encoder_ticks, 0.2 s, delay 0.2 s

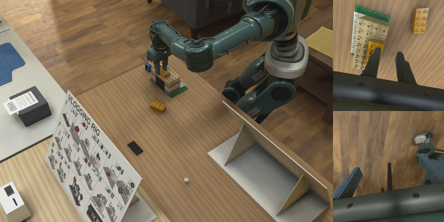R joints 55 84 -82 125 71 -70 -37, 309 -358 83, 0 -1 -100, -99 16 0, 110. L joints 88 59 -104 109 84 -76 21, 425 269 134, 0 0 -100, 50 87 0, 30. Torso joints 392. Base. Camera 51 1377 1144, 21 -65 -73, -95 -30 0
2670,3005,1113,3466,2852,1249,1629,110,3051,2715,869,3291,3000,1184,2292,30,392,0,0,2048

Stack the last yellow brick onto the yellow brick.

2670,3005,1113,3465,2851,1250,1629,110,3010,2831,832,3240,2984,1258,2285,30,393,0,0,2048
